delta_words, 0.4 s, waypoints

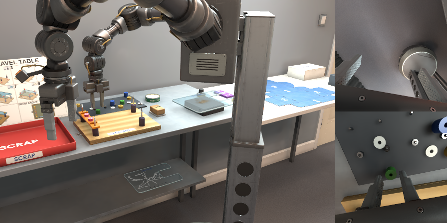R -325 553 1493, 0 100 0, 85 0 53, 32. L -266 351 792, 0 100 0, 16 0 99, 110. Base. Camera 1453, 1 36 93, 100 -2 0

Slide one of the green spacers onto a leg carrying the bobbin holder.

R down 23 near 1 tipaway 0 B500500500
